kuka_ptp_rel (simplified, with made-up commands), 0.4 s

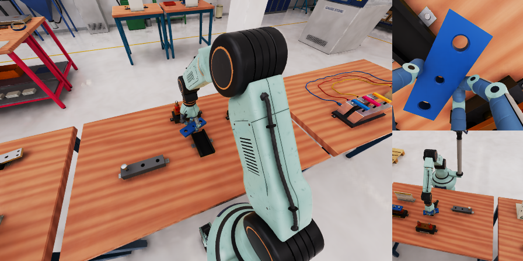R joints -4 32 95 0 46 -16, 529 39 78, 2 0 -100, 94 35 2, 29, tips 0 -55 146, 5 5 145, -5 5 146. Torso joints 312. Base. Head -20 52. Camera 40 184 658, 58 -21 -78, -35 -94 0

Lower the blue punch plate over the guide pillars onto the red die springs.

PTP_REL {A1 -0.01, A2 -0.63, A3 -0.10, A4 0.00, A5 0.71, A6 0.00}
GRIP(38.9)
